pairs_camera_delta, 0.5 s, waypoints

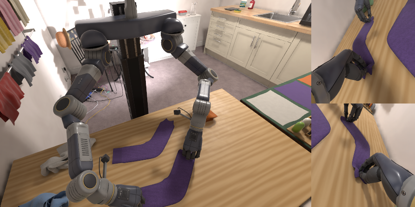R -83 375 563, 7 74 67, 100 -5 -5, 0, tips 16 42 123, 21 56 125, 4 55 124, -12 51 122, -28 54 109. L 150 240 703, 2 76 65, 38 -61 70, 0, tips 16 -42 122, 21 -56 124, 4 -57 124, -13 -54 122, -28 -56 109. Base. Camera 1449, -3 -74 -67

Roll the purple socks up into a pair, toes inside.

R: position x=-2 y=-20 z=-13 grip=+1 thumb thumb_x=+1 thumb_y=+6 thumb_z=-2 index index_x=+0 index_y=-6 index_z=-2 middle middle_x=+0 middle_y=+0 middle_z=+0 ring ring_x=+0 ring_y=+1 ring_z=+0 little little_x=+0 little_y=-1 little_z=+0 | L: position x=-2 y=-20 z=-14 grip=+1 thumb thumb_x=+0 thumb_y=-3 thumb_z=-1 index index_x=+0 index_y=+4 index_z=-1 middle middle_x=+0 middle_y=+0 middle_z=+0 ring ring_x=+0 ring_y=+1 ring_z=+0 little little_x=+0 little_y=+1 little_z=+0 | base forward=+0 left=+0 turn_left=+0.0
